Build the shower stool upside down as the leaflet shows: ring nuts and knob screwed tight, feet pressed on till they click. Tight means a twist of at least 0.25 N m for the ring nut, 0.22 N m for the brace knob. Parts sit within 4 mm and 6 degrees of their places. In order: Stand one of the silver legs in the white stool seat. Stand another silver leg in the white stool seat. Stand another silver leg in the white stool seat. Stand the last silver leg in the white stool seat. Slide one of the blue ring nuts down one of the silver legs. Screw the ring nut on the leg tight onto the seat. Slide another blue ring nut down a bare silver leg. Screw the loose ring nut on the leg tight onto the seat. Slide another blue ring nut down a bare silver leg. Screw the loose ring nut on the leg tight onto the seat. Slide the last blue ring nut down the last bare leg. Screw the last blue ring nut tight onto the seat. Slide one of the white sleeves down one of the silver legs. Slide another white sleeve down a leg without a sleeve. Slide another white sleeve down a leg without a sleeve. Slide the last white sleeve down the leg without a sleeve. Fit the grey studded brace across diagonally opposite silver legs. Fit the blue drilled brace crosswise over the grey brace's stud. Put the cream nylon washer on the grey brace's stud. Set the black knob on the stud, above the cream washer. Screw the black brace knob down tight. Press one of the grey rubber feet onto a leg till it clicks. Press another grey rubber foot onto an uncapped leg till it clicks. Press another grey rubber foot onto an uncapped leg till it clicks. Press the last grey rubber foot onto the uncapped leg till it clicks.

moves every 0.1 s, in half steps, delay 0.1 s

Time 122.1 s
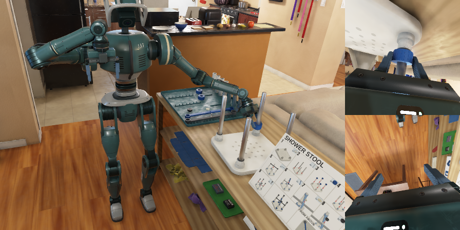C528 R430609527500600499593500536110e363588527 L639703598540571442582499557051e550654663

hold
L500504500
L500510500
L498518501
L498524501500500500514
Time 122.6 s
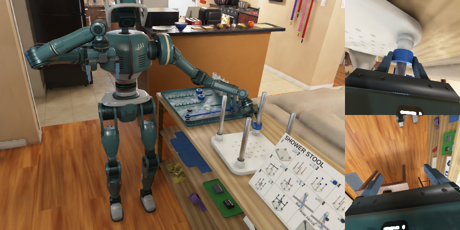C528 R430609527500600499593500536110e363588527 L639705598540571442582499557051e550654662

L500518500500500500505
hold
hold
L498500501497500499500
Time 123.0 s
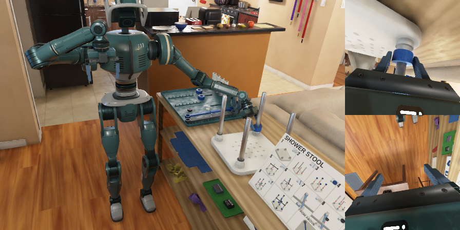C528 R430609527500600499593500536110e363588527 L639707598540571442582500557056e549655661

L497502504487502493500
L497506508477502485500
L497506513470500481500
L497506513472500481500
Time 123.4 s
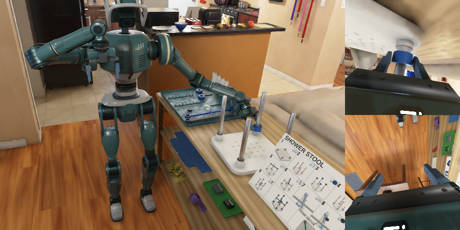C528 R430609527500600499593500536110e363588527 L638708599544561434583500556056e546658661

L493502504482500487500
L492502488
L512500462
L535500442
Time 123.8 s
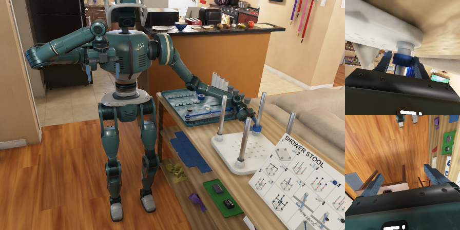C528 R430609527500600499593500536110e363588527 L638709598549550429583500556057e542663658

L537500454
L522500491
L490500537
L463498559
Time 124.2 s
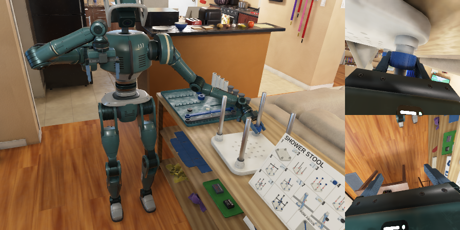C528 R430609527500600499593500536110e363588527 L643709593548550428583500556056e547660651

L462500544
L477500507e482506527
L511502461e517494476
L537500441e541484441
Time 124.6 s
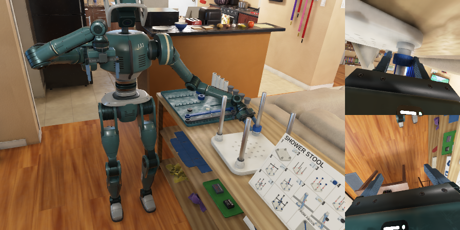C528 R430609527500600499593500536110e363588527 L637709599549550429582500557056e541663660

L537500454e538480442
L520498492
L490500537
L465498558
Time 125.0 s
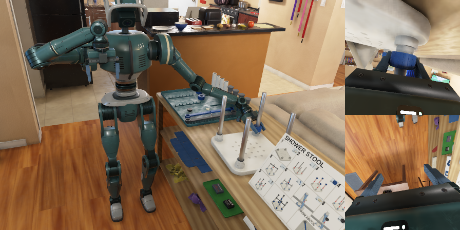C528 R430609527500600499593500536110e363588527 L642709594548550428583500556056e546660654

L462500544
L477502507
L512502462
L536502439
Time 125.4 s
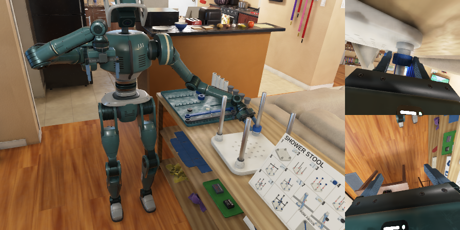C528 R430609527500600499593500536110e363588527 L637709599549550429583500556056e541663661

L537500454
L520498492
L490500537
L466498560
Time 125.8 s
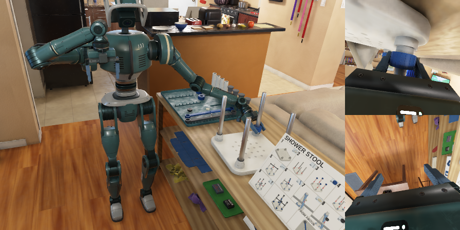C528 R430609527500600499593500536110e363588527 L643709593548551428583500556056e547660651

L462500544
L477502507
L510502463
L536502439
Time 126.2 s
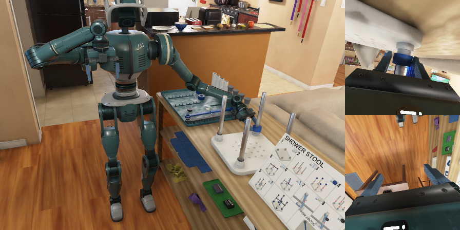C528 R430609527500600499593500536110e363588527 L637709599549550429583500556056e541663660

L537500454
L520498492
L490500537
L466500560
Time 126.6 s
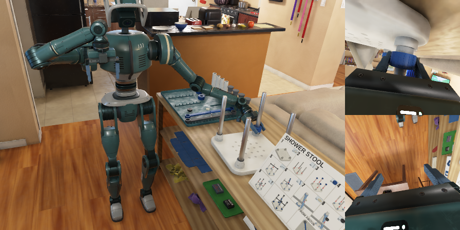C528 R430609527500600499593500536110e363588527 L643709593548550428583500556056e547660651

L462502544
L479502506
L511500461
L536502439
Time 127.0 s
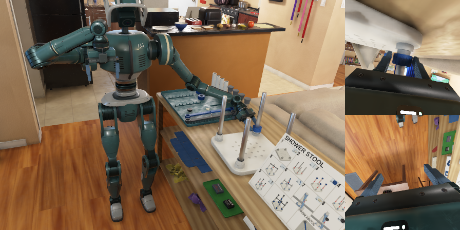C528 R430609527500600499593500536110e363588527 L638710598549550429582500557056e542663658

L535500455
L520498492
L490500537
L465500558
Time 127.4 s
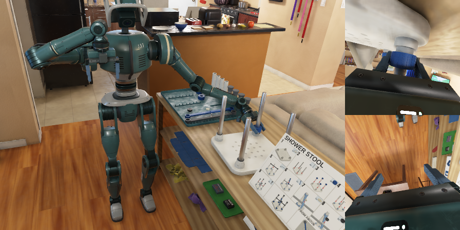C528 R430609527500600499593500536110e363588527 L643710593548550428583500556056e547660651

L462502544
L479500506
L510502463
L535502442
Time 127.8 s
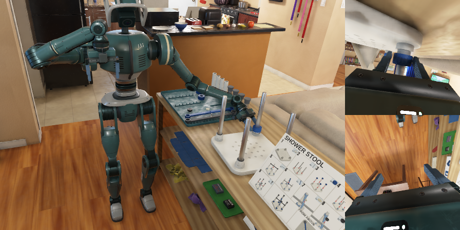C528 R430609527500600499593500536110e363588527 L638710598549550429582500557056e542663658

L537500454
L521498489
L489500535
L466500560e464514570
